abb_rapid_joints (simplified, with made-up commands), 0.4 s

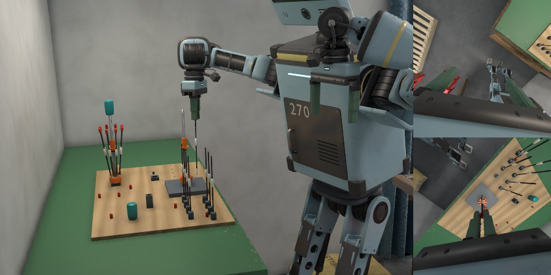R joints 124 63 -99 125 -76 90 112, 361 -271 277, 5 6 -100, 78 62 8, 8. L joints 130 69 -86 120 116 -111 56, 321 333 378, 0 0 -100, 0 -100 0, 110. Torso joints 506. Base. Camera 1141 1167 625, -48 -84 -25, -86 50 -4
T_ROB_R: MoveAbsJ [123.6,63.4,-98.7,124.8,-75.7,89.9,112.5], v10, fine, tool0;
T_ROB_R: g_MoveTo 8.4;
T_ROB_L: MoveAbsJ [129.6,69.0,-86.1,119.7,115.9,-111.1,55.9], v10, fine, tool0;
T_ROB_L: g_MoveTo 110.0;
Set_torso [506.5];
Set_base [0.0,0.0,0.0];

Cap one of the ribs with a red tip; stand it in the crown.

T_ROB_R: MoveAbsJ [122.5,77.4,-96.4,124.8,-77.0,89.5,95.3], v200, fine, tool0;
T_ROB_R: g_MoveTo 0.0;
T_ROB_L: MoveAbsJ [129.6,69.1,-86.1,119.6,115.8,-111.1,55.8], v10, fine, tool0;
Set_base [-0.2,0.0,0.0];
